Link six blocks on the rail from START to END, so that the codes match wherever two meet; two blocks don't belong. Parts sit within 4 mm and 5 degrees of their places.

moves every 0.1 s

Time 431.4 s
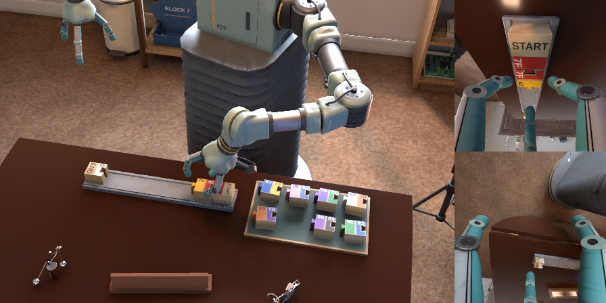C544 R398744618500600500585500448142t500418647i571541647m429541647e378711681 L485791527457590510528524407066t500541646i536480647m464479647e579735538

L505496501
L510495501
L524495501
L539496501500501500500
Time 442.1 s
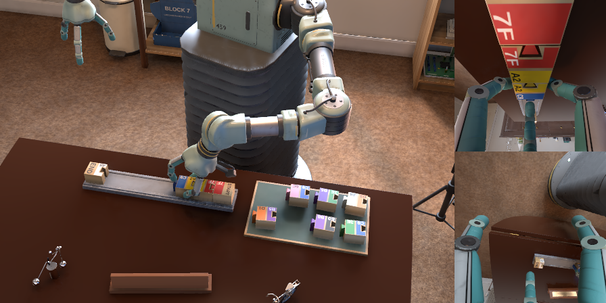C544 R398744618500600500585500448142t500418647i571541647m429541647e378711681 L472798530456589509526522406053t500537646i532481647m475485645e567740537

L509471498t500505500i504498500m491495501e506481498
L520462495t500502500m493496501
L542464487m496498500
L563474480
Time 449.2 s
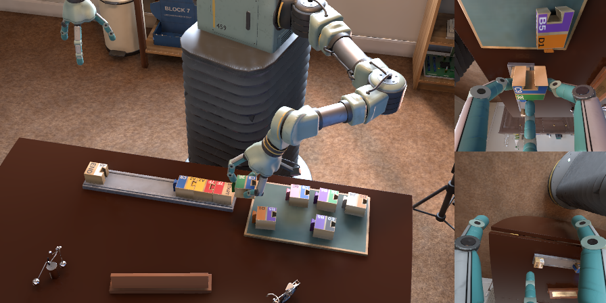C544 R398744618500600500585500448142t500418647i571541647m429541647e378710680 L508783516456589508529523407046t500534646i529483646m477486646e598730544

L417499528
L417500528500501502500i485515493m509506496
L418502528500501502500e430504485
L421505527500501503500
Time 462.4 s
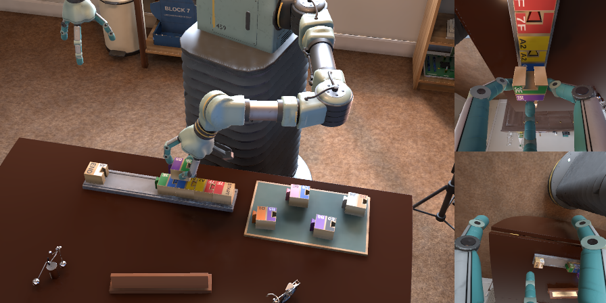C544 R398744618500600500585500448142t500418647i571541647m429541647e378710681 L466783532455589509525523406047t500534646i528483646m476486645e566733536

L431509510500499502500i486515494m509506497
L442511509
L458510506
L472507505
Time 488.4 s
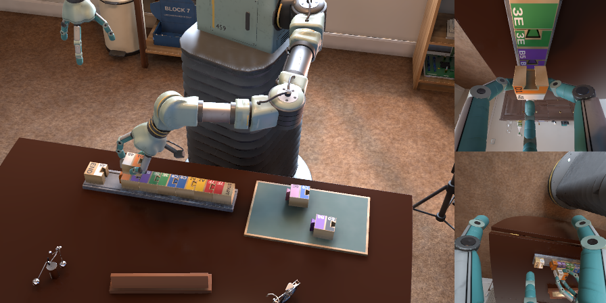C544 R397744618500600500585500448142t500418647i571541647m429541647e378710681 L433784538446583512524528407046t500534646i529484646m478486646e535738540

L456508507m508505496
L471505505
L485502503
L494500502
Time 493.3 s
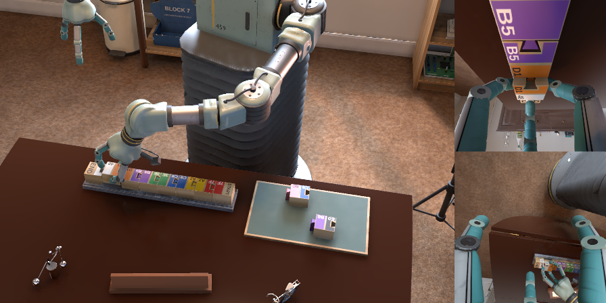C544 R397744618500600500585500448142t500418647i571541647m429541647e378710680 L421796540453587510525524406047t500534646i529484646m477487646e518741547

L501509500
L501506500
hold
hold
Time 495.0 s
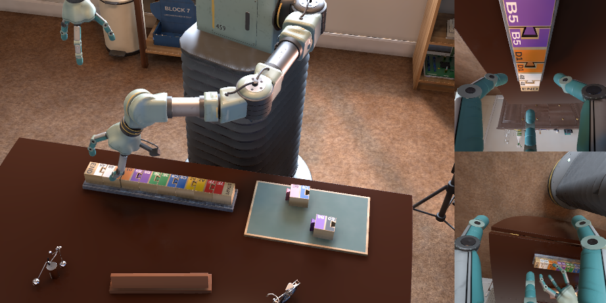C544 R397744618500600500585500448142t500418647i571541647m429541647e378710680 L421785540452587509525524406086t500552646i544475647m456475647e519736546

L512431499
L514436499
L513449499
L510463499
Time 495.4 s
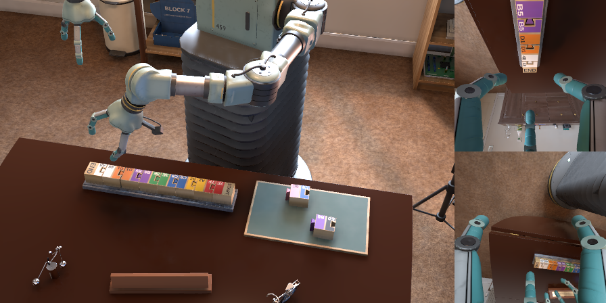C544 R397744618500600500585500448142t500418647i571541647m429541647e378710681 L425766539452587509525524406088t500552647i545474646m455474647e522723544

L506478500
hold
hold
hold
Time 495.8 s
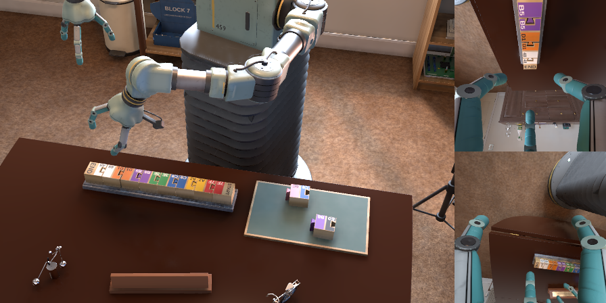C544 R397744618500600500585500448142t500418647i571541647m429541647e378710681 L425762539452587510525524406088t500552647i545474646m455474647e523720544

hold
hold
hold
hold
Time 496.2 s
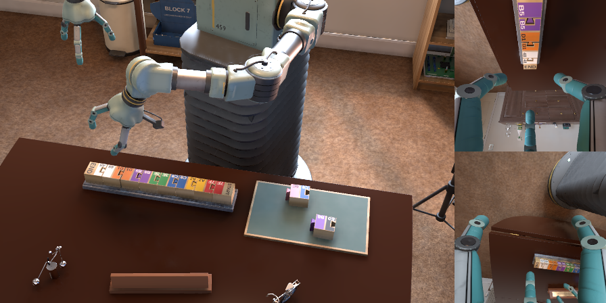C544 R397744618500600500585500448142t500418647i571541647m429541647e378710681 L425762539452587510525524406088t500552647i545474646m455474647e523720544

hold
hold
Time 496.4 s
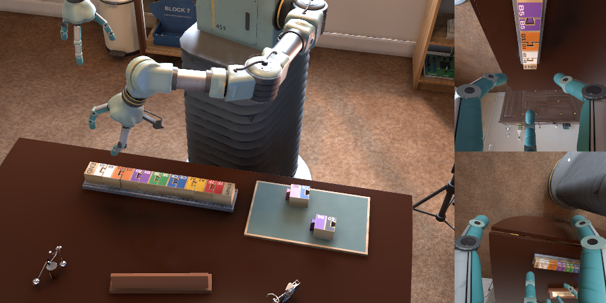C544 R397744618500600500585500448142t500418647i571541647m429541647e378710681 L425762539452587510525524406088t500552647i545474646m455474647e523720544

L502499501
done
